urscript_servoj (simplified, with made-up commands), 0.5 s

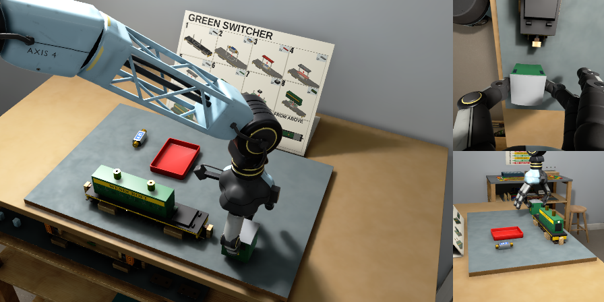R joints 59 45 -10 84 9 52 -48, 383 -698 80, 0 0 -100, 92 -40 0, 53, tips 0 -41 176, 30 99 175, 0 35 178, -30 99 175. Torso joints 507. Camera -246 -617 857, 75 -5 -66, -3 -100 5
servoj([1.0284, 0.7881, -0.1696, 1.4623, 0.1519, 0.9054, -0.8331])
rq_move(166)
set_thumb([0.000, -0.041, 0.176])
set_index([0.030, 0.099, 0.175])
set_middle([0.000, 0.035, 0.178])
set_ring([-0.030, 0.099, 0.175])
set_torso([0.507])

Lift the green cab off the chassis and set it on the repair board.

servoj([1.0291, 0.7959, -0.1687, 1.4700, 0.1530, 0.8817, -0.8345])
rq_move(189)
